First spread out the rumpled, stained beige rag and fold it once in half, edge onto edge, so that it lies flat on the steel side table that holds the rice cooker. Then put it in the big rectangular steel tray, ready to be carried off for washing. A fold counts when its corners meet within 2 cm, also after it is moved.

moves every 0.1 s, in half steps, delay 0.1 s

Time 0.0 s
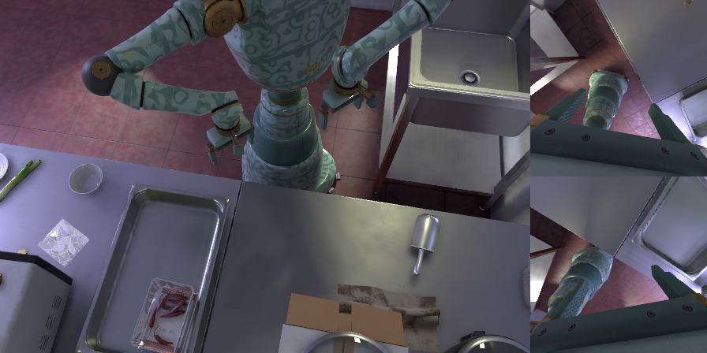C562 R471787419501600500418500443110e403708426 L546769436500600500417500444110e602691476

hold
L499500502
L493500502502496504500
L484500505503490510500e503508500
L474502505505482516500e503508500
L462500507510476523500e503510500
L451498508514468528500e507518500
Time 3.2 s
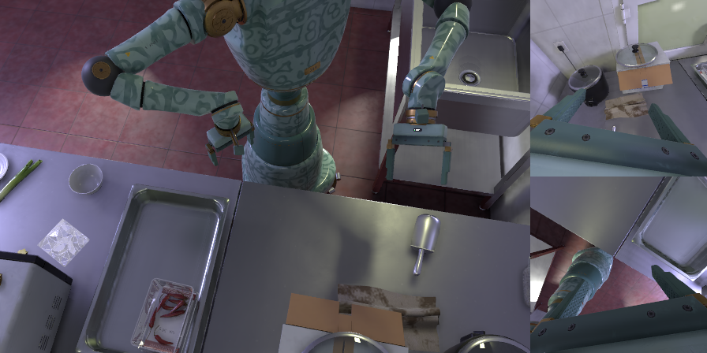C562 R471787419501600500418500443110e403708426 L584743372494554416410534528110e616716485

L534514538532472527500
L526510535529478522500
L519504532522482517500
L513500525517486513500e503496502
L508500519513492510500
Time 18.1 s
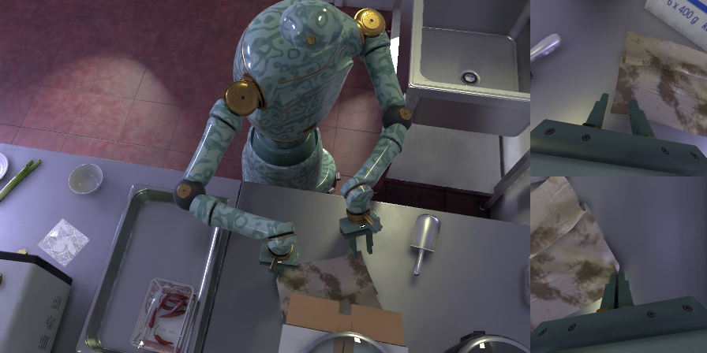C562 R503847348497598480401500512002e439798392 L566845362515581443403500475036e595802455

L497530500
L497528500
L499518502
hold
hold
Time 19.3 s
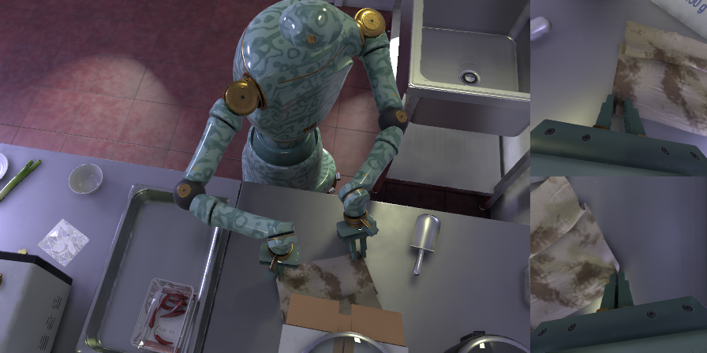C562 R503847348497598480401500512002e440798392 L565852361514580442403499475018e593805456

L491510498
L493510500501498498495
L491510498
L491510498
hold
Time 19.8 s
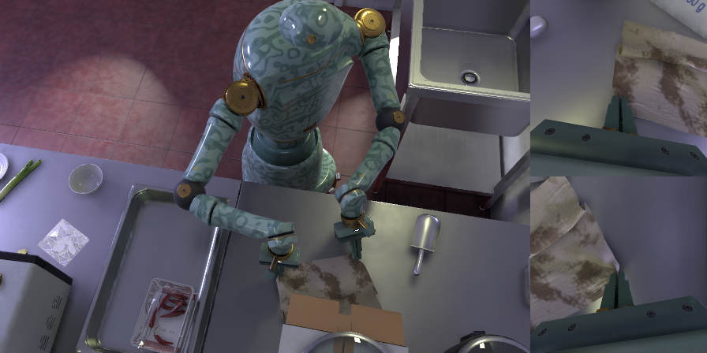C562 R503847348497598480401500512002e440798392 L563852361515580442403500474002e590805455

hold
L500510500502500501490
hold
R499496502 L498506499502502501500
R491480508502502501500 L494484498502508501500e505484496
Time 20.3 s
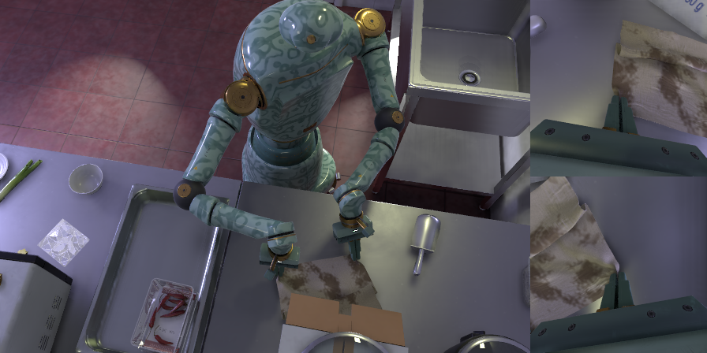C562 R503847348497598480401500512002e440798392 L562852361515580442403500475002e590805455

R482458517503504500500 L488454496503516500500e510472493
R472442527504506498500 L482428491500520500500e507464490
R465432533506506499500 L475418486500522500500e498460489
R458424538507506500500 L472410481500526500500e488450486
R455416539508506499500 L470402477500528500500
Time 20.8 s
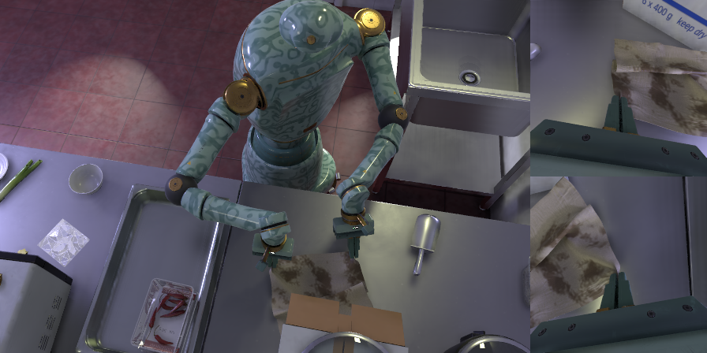C562 R497835353497598482401500515002e434791394 L558839358507581442401500488002e591798453

R462404537508506499500 L471394478498526499500
R471402531508504499500 L478396483498524499500
R485400526507502500500 L487396487500522500500
R497410528508502499500 L496410499502520501500
R511466541510502500500e502478497 L509466522503514500500
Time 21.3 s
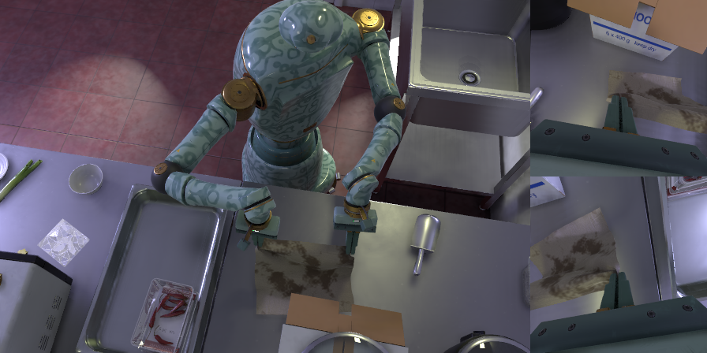C562 R489811361498599488402500519002e427780397 L552812353493581442401500512002e585782450

R524528554511500498500e499494502 L523528543507508498500
R529562555511500498500e495514504 L528564552508502499500
R526568552510500497500 L527572553508500499500
R524568551510500497500 L526576552508500499500
R526568552510500497500 L527574553508500499500e552544524
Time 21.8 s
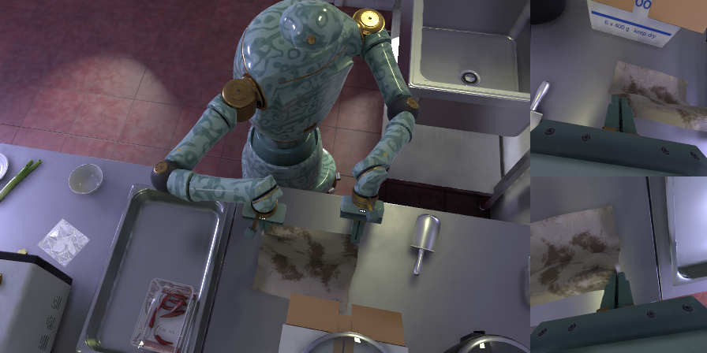C562 R494816374499600497402499519002e427780397 L557817363490584447402500519002e597789453

R526568555510500497500 L528574556511500498500
R525566557510500497500 L526570558511500498500
R522556554510500497500 L523562555508500499500
R520550553508500499500 L520556553508500499500
R519542555507500498500 L519548555508500499500
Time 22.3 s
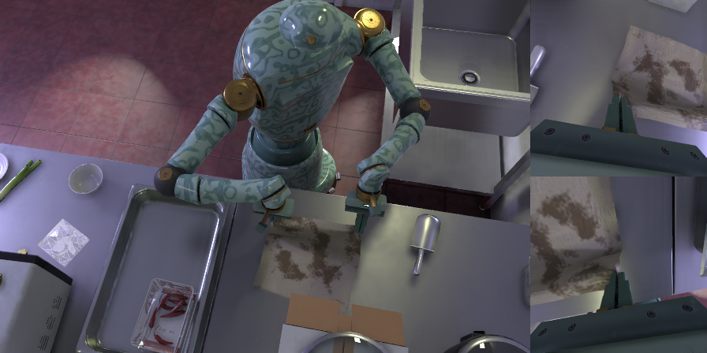C562 R500832387500600505402499519002e428786397 L563833376491588453402500519002e610800461

R519536555508500496500 L518540556508500499500
R516534558510500497500 L516536558508500499500
R515530559508500499500 L515532559510500497500
R515528559510500497500 L515532559510500497500
R515526557510500497500 L515528557508500499500
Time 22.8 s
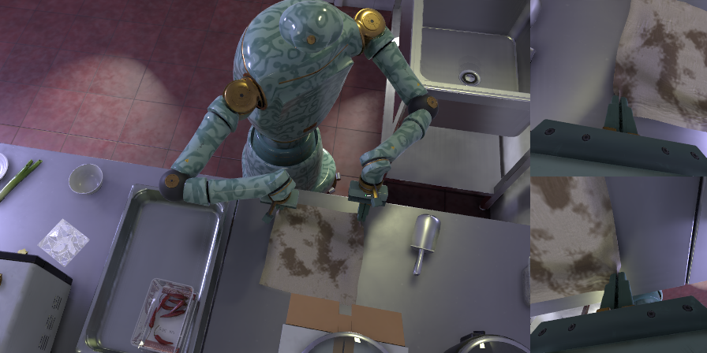C562 R505844403502599513402500519002e431790395 L568846392492591460402500519002e619806469

R508518536 L509518537
hold
hold
hold
hold
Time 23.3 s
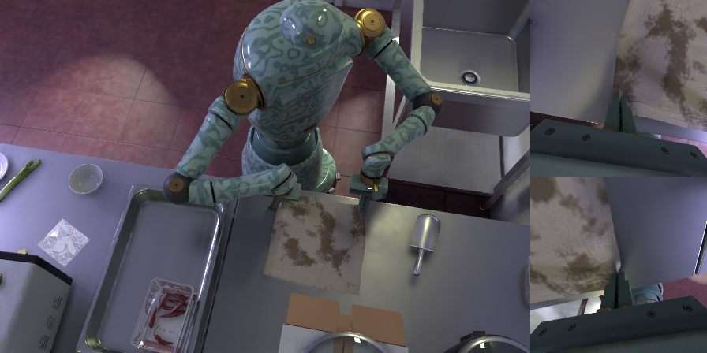C562 R507848410503598517402500519002e433793395 L570850400493593463402500519002e623808473

R493498502500500500516
R488498503500500500534
R484498505
R486494502
R499468484
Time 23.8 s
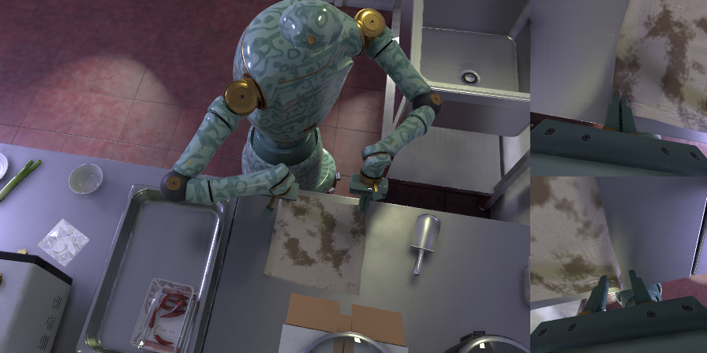C562 R505848411503598517402500519036e430792396 L570850400493593463402500519002e623808473

R515442461496500502500
R536452439490500503500
R554476423488500503500
R563494414488500503500
R564500413486500502500
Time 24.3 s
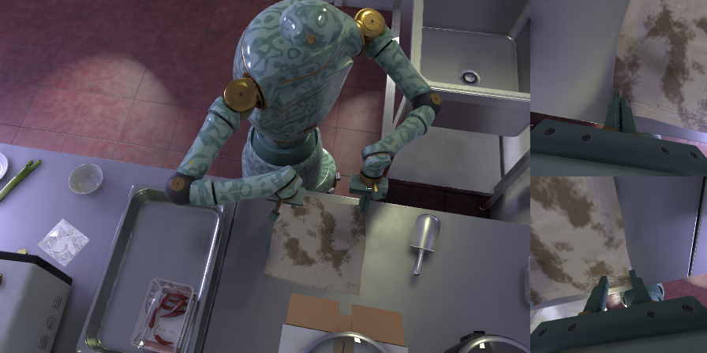C562 R511839399502599512402500519036e437790392 L570850400493593463402500519002e623808473

R563502414485500503500
R563502414483500502500
R564504413483500502500
R564506413483498502500
R564506413483498502500e577516488
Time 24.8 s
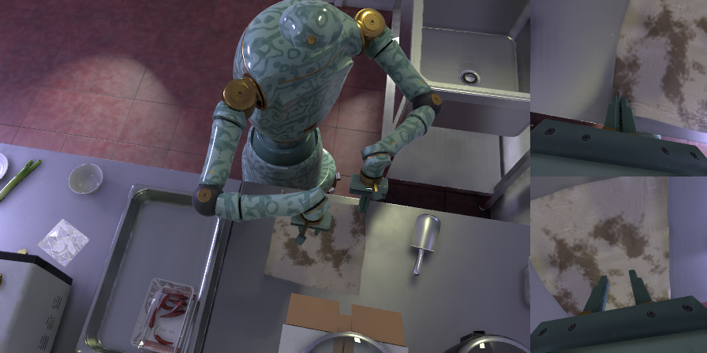C562 R528839376499600500402499520036e456792385 L570850400493593463402500519002e623808473

R564506416483500502500e578518494
R564506416483500502500
R563504414483500502500
R563506414483500502500
R564506413483500502500
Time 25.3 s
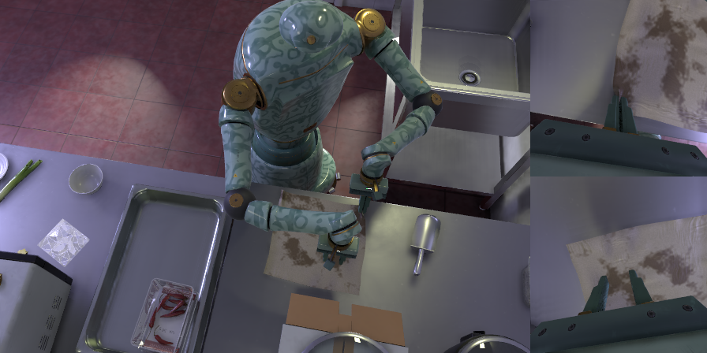C562 R545840354496599487402499519036e478794383 L570850400493593463402500519002e623808473

R567504413482500501500
R562502419483498502500
R536500449489498502500
hold
R498500496
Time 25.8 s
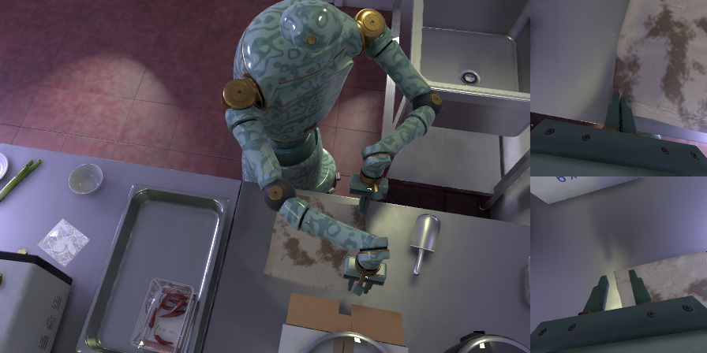C562 R561841334494597477402498519036e504792388 L571850399493593463402500519002e623808473

hold
R502500501498500499500
R502502501
R500514503
R501526506
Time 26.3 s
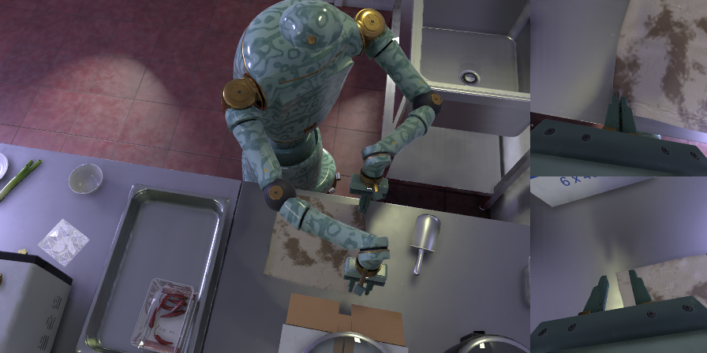C562 R561841334495597475402500519036e503792388 L570850400493593463402500519002e623808473

R502532507500498500500
R502530507
R502530507
R502530507500500500491
R498518506
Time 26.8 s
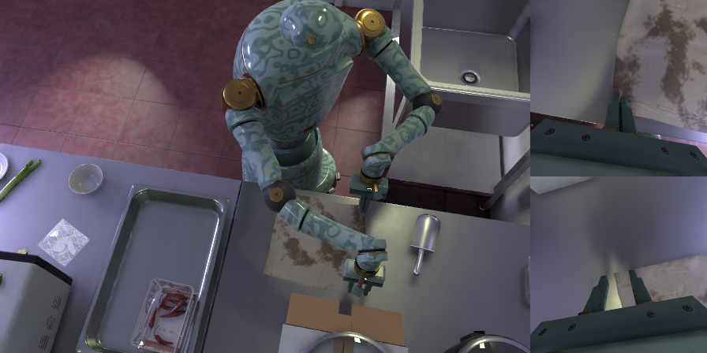C562 R561849335495597475402500518036e504796389 L570850399493593463402500519002e623808473

R494508505500500500485
R490508503
R489508502500500500491
R489508502
R489508502501500498495
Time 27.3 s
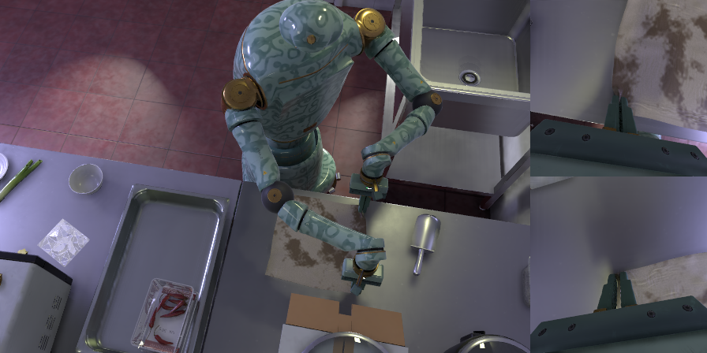C562 R560851336495597474402499518007e502798389 L570850400493593463402500519002e623808473

R489508502
R489508502
R492508501
hold
hold
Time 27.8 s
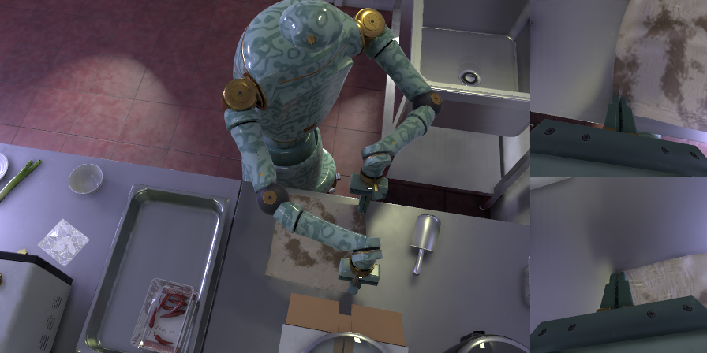C562 R558851336496597475402500518002e499798388 L570850400493593463402500519002e623808473

R482476504502500504500 L485478503500500503500
R467446507501500508500 L470456507502502507500
R453424509501502508500 L456442512504502508500
R446426514503502510500 L445438516503502510500
R438428516503502512500 L438436516502502511500
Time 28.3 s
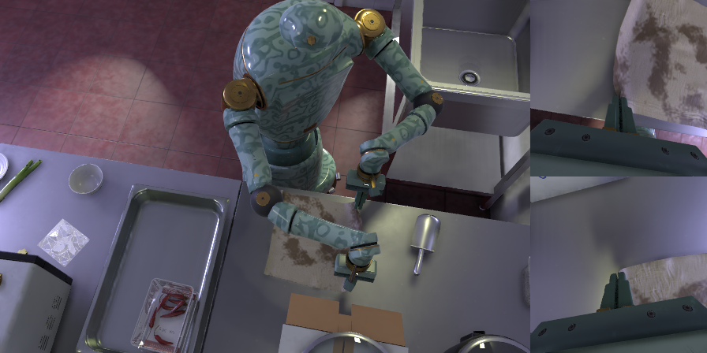C562 R552842337491596475402496519002e493795385 L565842401489593464402496519002e622804470

R432432516505502514500 L435436516503500512500
R429432517505502514500 L432436516503500512500
R435436516503502512500 L437440517503502510500
R459458511 L459462511502502507500
R484484505502502504500
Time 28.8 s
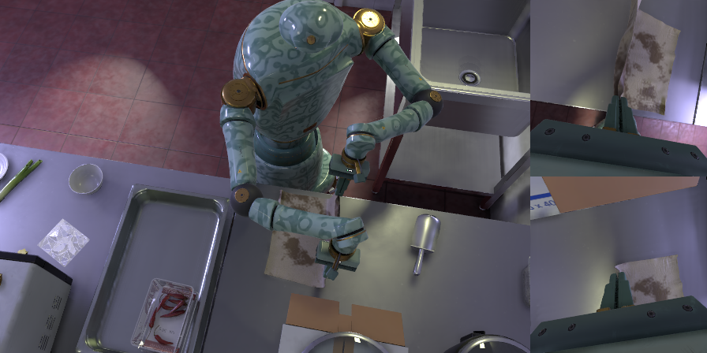C562 R536824341481596477403486519002e480785382 L548826405480592466403486520002e617793463

hold
L502500501
hold
hold
R499496502
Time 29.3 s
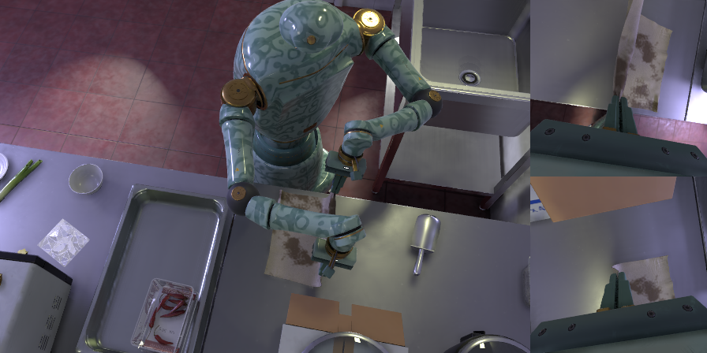C562 R534823342479595478403484520002e479784382 L546824405478592467403484520002e616792463

R499496502 L499498502
hold
R499498502
hold
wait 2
R483472509500498503500 L480474510499498504500
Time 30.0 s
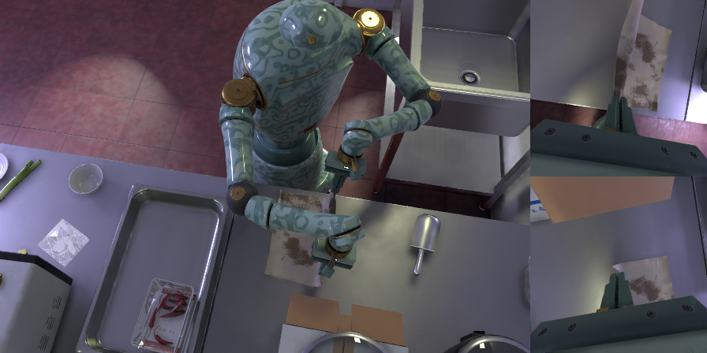C562 R533822342479595478403484520002e479783382 L546824405478592467403484520002e616792462

R464454518501498508500 L457456517501498508500
R444476520503498510500e454462500 L439478521501498508500
R435516519504498508500e440486502 L431516518502498507500
R436546514 L438546513501498506500
R443556512500500503500 L446556509
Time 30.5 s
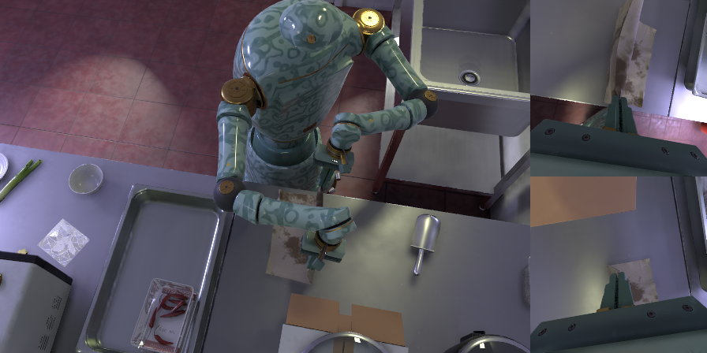C562 R523818345475594478404478518002e469777382 L534821409474591467404479518002e611790459

R450558512 L452558511e464548495
R450560512 L450560512
R454556510 L454558510
R457552510502500501500 L458552508
R466542509 L466542509
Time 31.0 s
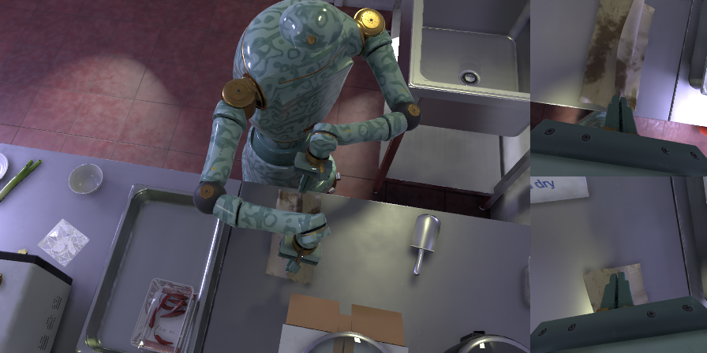C562 R509834348474594478404477518002e455786384 L521836411473590467404478517002e601801457

R471534508 L471534508
R474528508 L475528506
R475528506e476522512 L476528505502500501500
R475528506e478524513 L475528506
R474526505500500500512 L475526506500500500512
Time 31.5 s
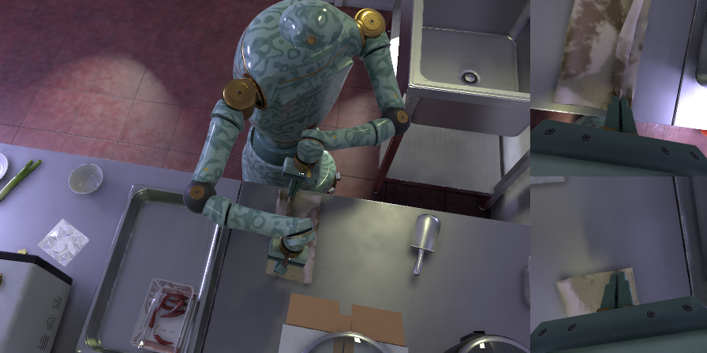C562 R501844349473594479404477518002e448791387 L513846413473590467404478517002e594807457

R479512501 L478514503
R483500499500500500513 L484500498500500500514
R486494499 L485492496
R484492498 L484490498
R478494503 L478494506
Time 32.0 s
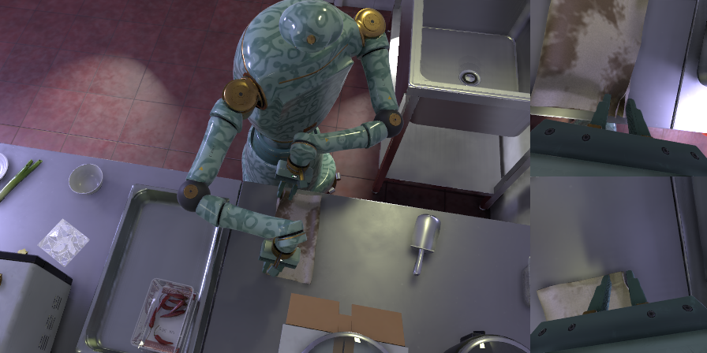C562 R496847349473594479404477518028e443793389 L507849412473591467404478517028e589808456

R471498508 L473498515
R471504508 L474504518
R477506507 L478506516
R486510505 L486512509
R493510502 L495512504
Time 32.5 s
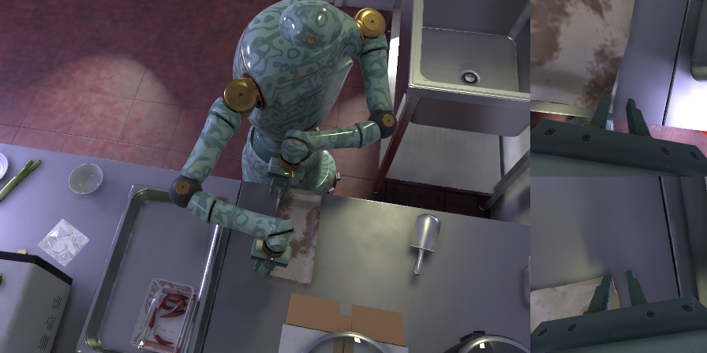C562 R490848350473594479404477518028e438792392 L502849415473591467404478517028e584808456

R503496500 L502494501
R508474499 L508474499
R517462498 L518464496
R525460497 L525460497
R535458494 L534458495
